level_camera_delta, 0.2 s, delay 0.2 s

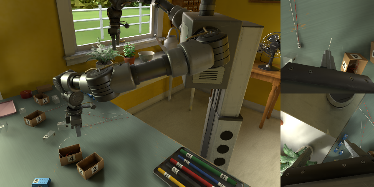R -161 314 1320, 0 100 0, -10 0 -100, 110. L -295 609 754, -1 100 0, 30 0 -96, 0. Base. Camera 654, 0 46 89, 100 -1 0

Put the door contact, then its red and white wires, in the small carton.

R501500500 L515465459499613500500 B500500500
